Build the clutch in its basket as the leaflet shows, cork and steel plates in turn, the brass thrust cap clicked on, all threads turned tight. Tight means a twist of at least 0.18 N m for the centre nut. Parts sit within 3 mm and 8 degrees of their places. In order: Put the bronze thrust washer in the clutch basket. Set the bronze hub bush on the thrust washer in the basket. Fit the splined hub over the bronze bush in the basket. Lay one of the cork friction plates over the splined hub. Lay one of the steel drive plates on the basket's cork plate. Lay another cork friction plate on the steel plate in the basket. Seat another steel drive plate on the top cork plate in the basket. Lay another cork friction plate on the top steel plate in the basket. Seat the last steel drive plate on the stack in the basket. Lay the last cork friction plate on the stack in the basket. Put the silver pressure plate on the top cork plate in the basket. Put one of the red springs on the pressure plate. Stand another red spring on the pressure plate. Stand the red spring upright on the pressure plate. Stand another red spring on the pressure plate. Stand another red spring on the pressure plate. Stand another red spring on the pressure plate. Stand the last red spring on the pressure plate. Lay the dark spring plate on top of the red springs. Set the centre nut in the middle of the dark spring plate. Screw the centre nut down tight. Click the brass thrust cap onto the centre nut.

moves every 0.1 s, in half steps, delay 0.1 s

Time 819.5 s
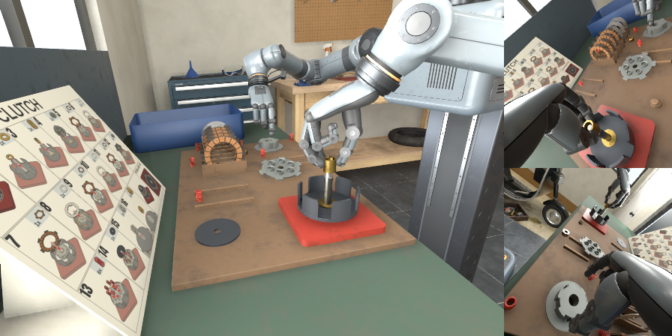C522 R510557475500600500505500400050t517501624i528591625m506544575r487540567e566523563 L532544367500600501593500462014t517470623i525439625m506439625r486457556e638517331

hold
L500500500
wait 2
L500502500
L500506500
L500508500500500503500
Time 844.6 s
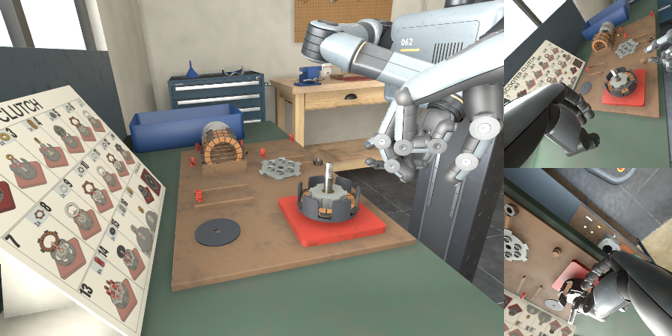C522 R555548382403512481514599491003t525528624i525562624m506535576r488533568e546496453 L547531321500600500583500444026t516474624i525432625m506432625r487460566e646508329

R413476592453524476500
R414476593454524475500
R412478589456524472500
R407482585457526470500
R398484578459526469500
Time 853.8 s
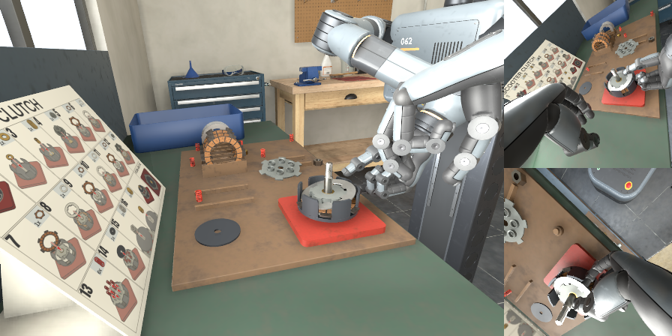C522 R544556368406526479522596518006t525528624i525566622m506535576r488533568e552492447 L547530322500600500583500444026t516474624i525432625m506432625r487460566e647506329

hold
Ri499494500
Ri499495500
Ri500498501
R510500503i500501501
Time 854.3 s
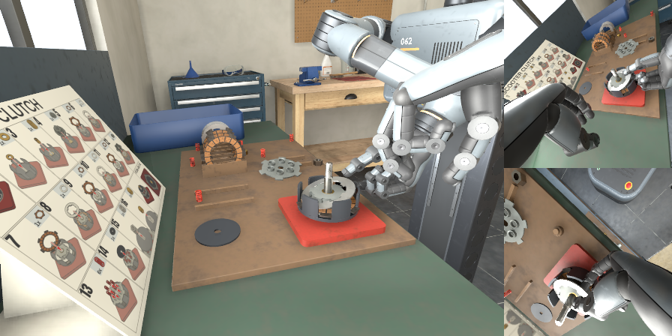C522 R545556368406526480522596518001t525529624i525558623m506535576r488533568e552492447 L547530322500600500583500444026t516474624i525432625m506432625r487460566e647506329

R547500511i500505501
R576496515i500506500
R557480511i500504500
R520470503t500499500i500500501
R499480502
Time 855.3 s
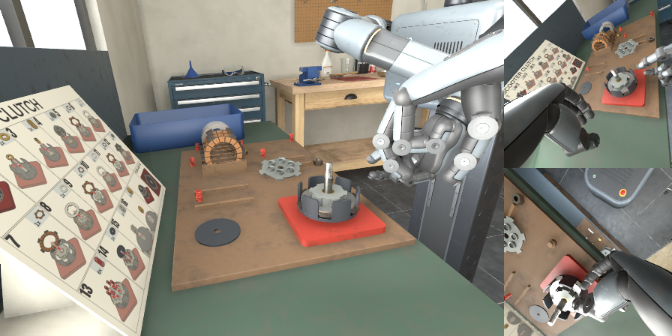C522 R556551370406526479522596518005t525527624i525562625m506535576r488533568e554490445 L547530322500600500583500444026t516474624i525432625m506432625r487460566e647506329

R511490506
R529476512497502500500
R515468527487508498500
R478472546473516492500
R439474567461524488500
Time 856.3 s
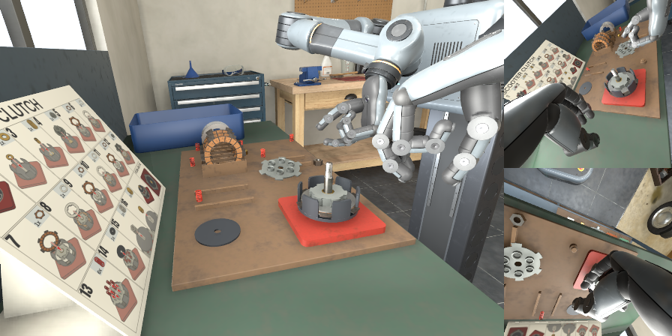C522 R536540396408538494537584460005t525527624i525562625m506535576r488533568e531488479 L547531322500600500583500444026t516474624i525432625m506432625r487460566e647507329

R403484592453536469500
R403486592453534469500
R401490593454534465500
R403494595456534462500e551494644
R403496595457532460500
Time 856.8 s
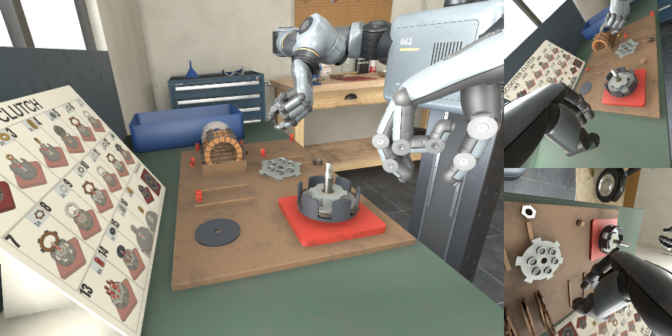C522 R510537421423564500537543418005t525527624i525562625m506535576r488533568e531494525 L547530322500600500583500444026t516474624i525432625m506432625r487460566e647507329

R403498592460530460500
R411502583463526462500
R424506570470522467500
R440518545480516477500
R455536519491508488500
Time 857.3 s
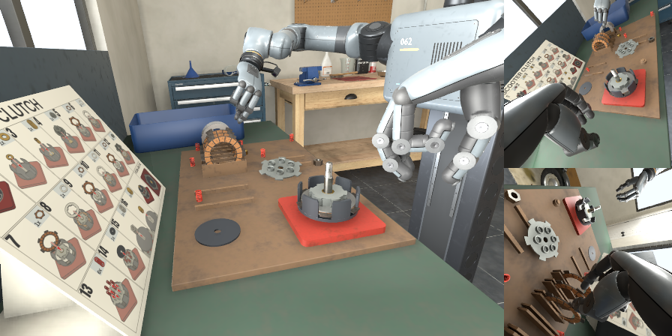C522 R488539442449585491522503403005t525527624i525562625m506535576r488533568e545490549 L547530322500600500583500444026t516474624i525432625m506432625r487460566e647507329

R470542500
R481534495
R490520497
hold
hold
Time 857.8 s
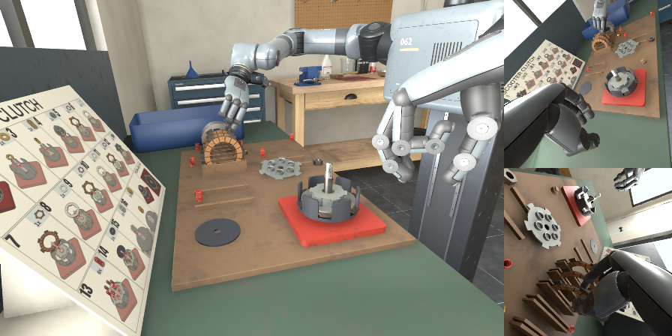C522 R482547443451587490521500402005t525527624i525562625m506535576r488533568e543494547 L547531322500600500583500444026t516474624i525432625m506432625r487460566e647507329

hold
R500500500t500503500i500499500
Rt500514499i499491498
Ri499490498
Ri499491498
Ri499492497
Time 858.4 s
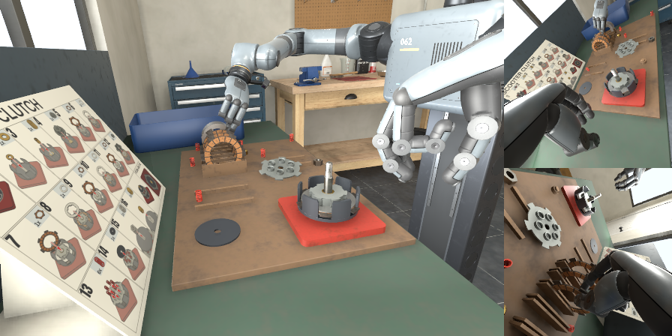C522 R482547443451587490521500402000t525537624i524556624m506535576r488533568e543494547 L547530322500600500583500444026t516474624i525432625m506432625r487460566e647507329

Rt500506498i499488495
Rt501509497i499487494
Rt501512496i499487494
Rt502515494
Rt502517493
Rt502519492
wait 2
R513478502
R526452505
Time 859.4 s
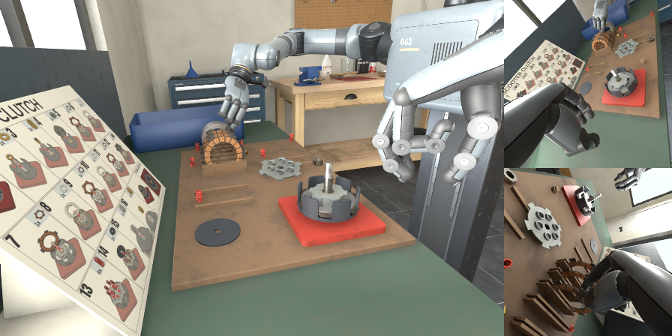C522 R482547443451587490521500402000t525540623i524555624m506535576r488533568e543494547 L547530322500600500583500444026t516474624i525432625m506432625r487460566e647507329

R537432508
R542424507
R545420507
R548422499503498502500e520464513
R555440474512492514500e499474492
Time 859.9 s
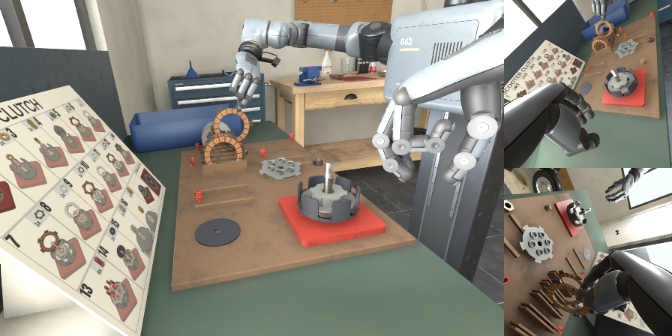C522 R491530445451586490520500402000t525541623i524555624m506535576r488533568e548486552 L547530322500600500583500444026t516474624i525432625m506432625r487460566e647507329

R561462446521484526500
R566490420529478537500
R568510401536474542500
R570518392539470545500e423512376
R570520392542468544500
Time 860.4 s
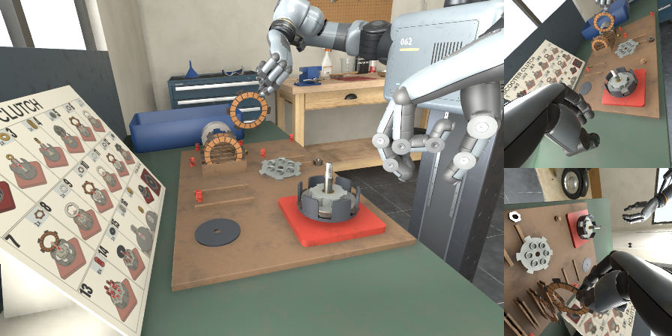C522 R507522429431572498532528409000t525541623i524555624m506535576r488533568e539486540 L547530322500600499583500444026t516474624i525432625m506432625r487460566e647507329

R571522393546468542500
R573526394547468541500
R570528395549468538500
R570528395550466533500
R569530396550466530500
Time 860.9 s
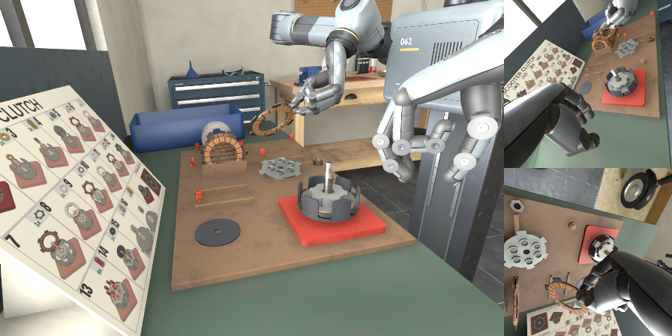C522 R525527401409541498534574442000t525541623i524555624m506535576r488533568e529484497 L547530322500600499583500444026t516474624i525432625m506432625r487460566e647507329

R567532398551468529500e559478344
R565532404552470524500
R558532414548472519500
R544544435535478514500
R529556459521486509500
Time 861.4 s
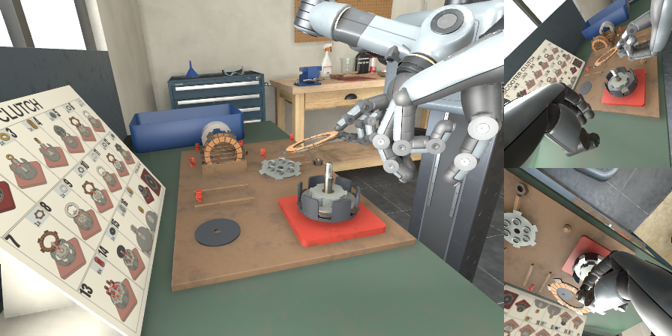C522 R542535374403520485522597493000t525541623i524555624m506535576r488533568e545480457 L547531321500600500583500444026t516474624i525432625m506432625r487460566e647507329

R512556481510492503500
R502548497
R499528502
R502510501
hold
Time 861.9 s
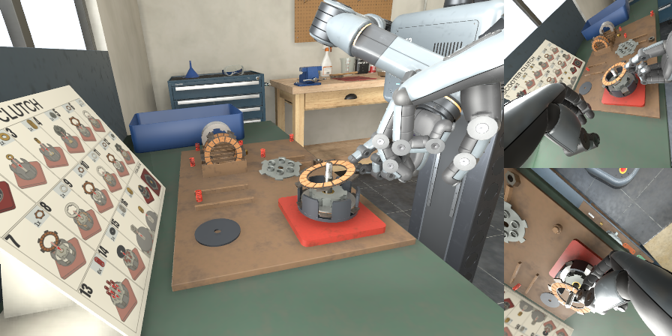C522 R546547368404518480518598504000t525541623i524555624m506535576r488533568e551487448 L547531322500600500583500444026t516474624i525432625m506432625r487460566e647507329

hold
R500508503504498505500
R502516504506498509500
R506518502507496510500
R506520502507496510500
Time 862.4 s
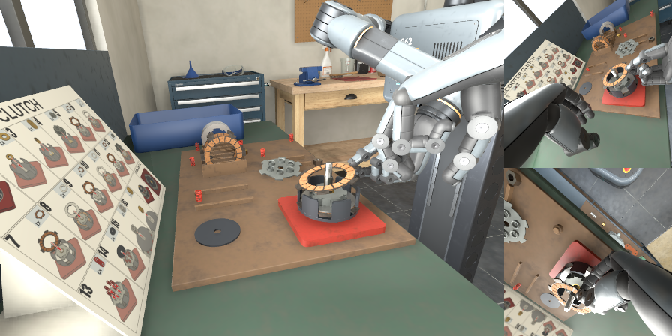C522 R546549369403515480514599506000t525541623i524555624m506535576r488533568e552487447 L547531322500600500583500444026t516474624i525432625m506432625r487460566e647507329

R503522502
R503524502
R502522501
R500518500e497520500
R502510501e496522502
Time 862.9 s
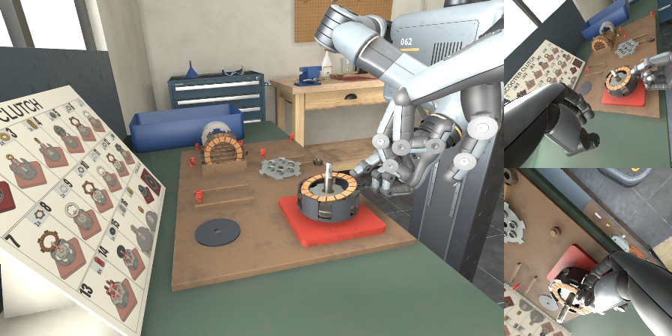C522 R547555369403512478510599510000t525541623i524555624m506535576r488533568e554490445 L547530322500600500583500444026t516474624i525432625m506432625r487460566e647507329

R503504502e499518502
R504502501e499512502 Le500508500
hold
hold
hold
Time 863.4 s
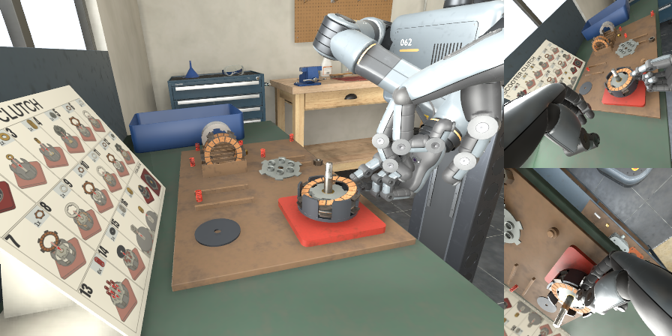C522 R548556369403512478510599510000t525541623i524555624m506535576r488533568e554494446 L547530321500600500583500444026t516474624i525432625m506432625r487460566e647506329

hold
R502498501502500501500
Rt500485500i501506500
Rt502488499
Rt502488499
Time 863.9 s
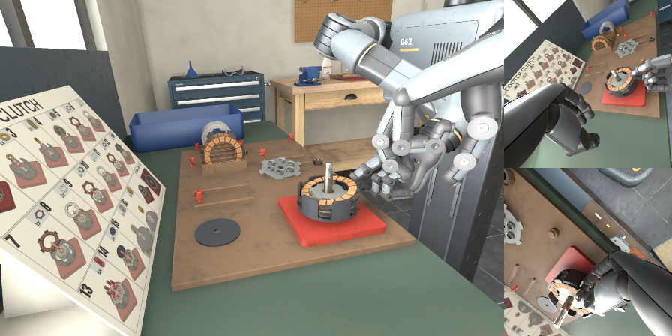C522 R548556369403511478509599510000t525537622i524556623m506535576r488533568e554494446 L547531322500600500583500444026t516474624i525432625m506432625r487460566e647507329

R500500500t500490500i501506500
Rt499497501i501506499
Rt498500501
Rt499503501i500502500
Ri500497501
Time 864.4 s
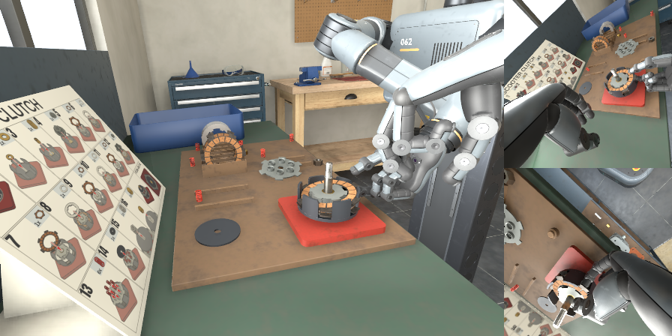C522 R548556369403511478509599510007t525527623i525566623m506535576r488533568e554494445 L547531322500600500583500444026t516474624i525432625m506432625r487460566e647507329

Ri500494500
Ri500494500
Ri499494500
Ri499494500
hold
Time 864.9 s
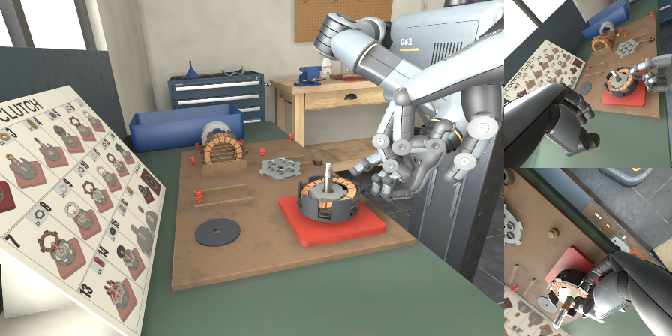C522 R548556369403511478509599510002t525529623i525560624m506535576r488533568e554494445 L547531322500600500583500444026t516474624i525432625m506432625r487460566e647507329

Ri500498499
Ri500503499
Ri501506500
R528500506i501506500
R569498515i501507500
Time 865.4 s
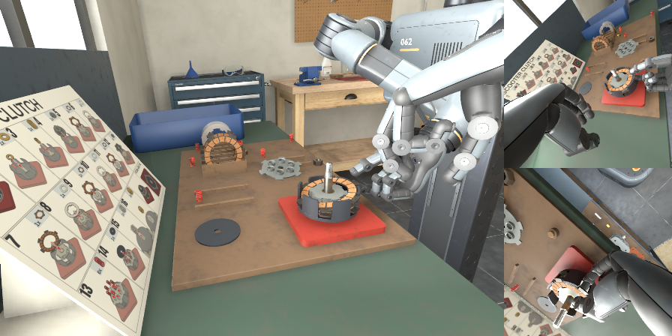C522 R548556369403511479509599510002t525529623i525561623m506535576r488533568e554494445 L547531322500600500583500444026t516474624i525432625m506432625r487460566e647507329

R580476523497502498500i500503500
R558442529492504497500t500499500i500499501e502454501
R509436544483510489500t499499501i499495501e467440533
R457456563472516481500t499498501e429458574
R421474581462522474500i500498501
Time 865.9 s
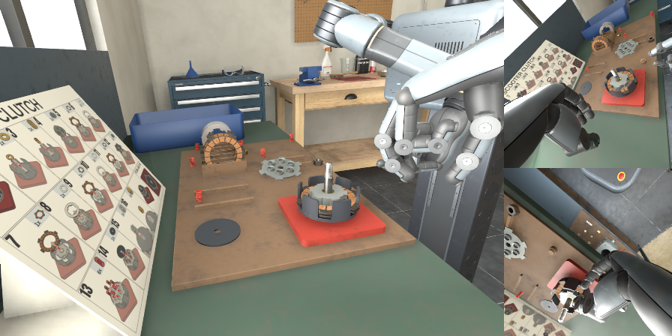C522 R560546378403515481515599501004t525528624i525562624m506535576r488533568e553487447 L547530321500600500583500444026t516474624i525432625m506432625r487460566e647506329

R404478593456528472500
R403476597456530469500
R403476597458530466500e436526677
R405478596459530464500
R401482598462532464500
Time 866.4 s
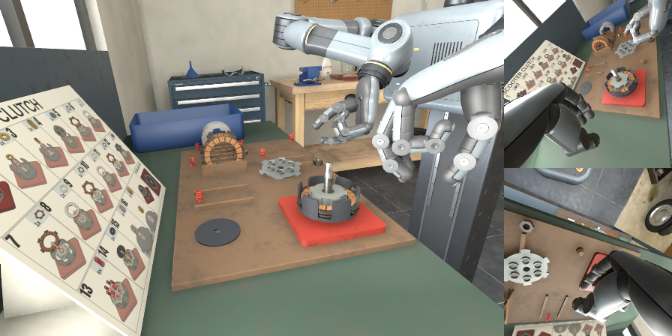C522 R535541403408540495538582457004t524527624i525561625m506535576r488533568e530487486 L547531322500600500583500444026t516474624i525432625m506432625r487460566e647507329

R401484598463532462500
R401486598467532460500
R399488599470532457500
R399490599473532457500e554478617
R398492598474532455500
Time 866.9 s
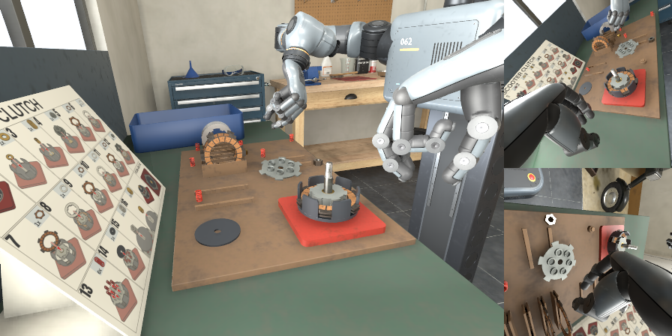C522 R509539429430571502545546424004t524527624i525561625m506535576r488533568e534490530 L547530322500600500583500444026t516474624i525432625m506432625r487460566e647507329

R398494598475532453500
R398498598479532451500
R398502598482532448500
R404504593485530451500
R414506583485526456500
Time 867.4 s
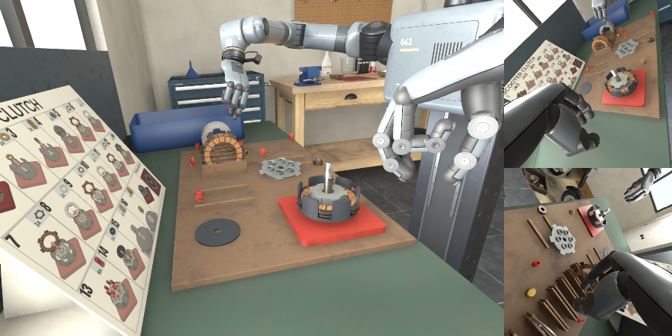C522 R482539455469595500532511406004t524527624i525561625m506535576r488533568e543488546 L547530322500600500583500444026t516474624i525432625m506432625r487460566e647507329

R437520560491520468500
R464544531495510484500
R484548508499504494500e493512490
R492540501
R496522499
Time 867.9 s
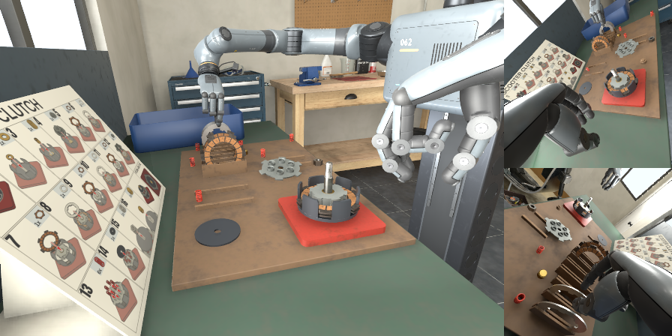C522 R471548466489599497521499402004t524527624i525561625m506535576r488533568e540493542 L547531322500600500583500444026t516474624i525432625m506432625r487460566e647507329

hold
R502502501
hold
hold
hold
Rt500510500i499491498
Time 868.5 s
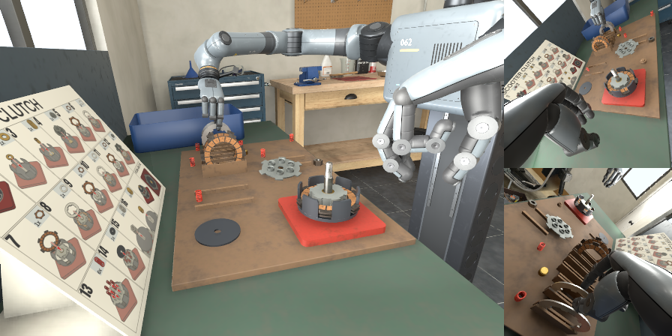C522 R471550466488599497521500402004t524527624i525561625m506535576r488533568e539494542 L547530322500600500583500444026t516474624i525432625m506432625r487460566e647507329

Rt501516498i499488496
Ri499489496
Ri499494497
Rt500509497i499491495
Rt501513496i499487494
Rt501517494
Rt501521492i499488494
Rt502523490
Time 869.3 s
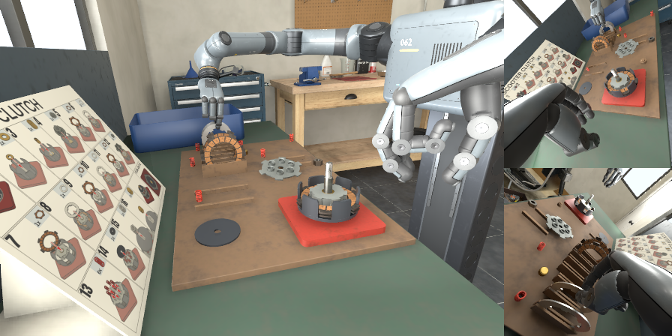C522 R471550466488599497521500402000t525539623i524553622m506535576r488533568e539494542 L547530322500600500583500444026t516474624i525432625m506432625r487460566e647507329

Rt502525488
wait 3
R501498498
R502498497
hold
hold
R516476499
